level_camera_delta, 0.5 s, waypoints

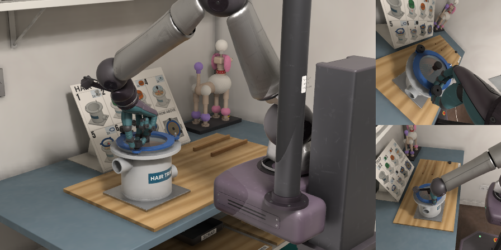R -136 486 1431, 0 100 1, 49 -1 87, 22, tips 15 28 125, 23 65 125, 7 66 125, -11 43 56, -22 42 51. Base. Camera 685, 0 29 96, 100 0 0

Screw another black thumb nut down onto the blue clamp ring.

R499501502499645501485t502516496i499494498m499494498r500500500l500500500 B500500500
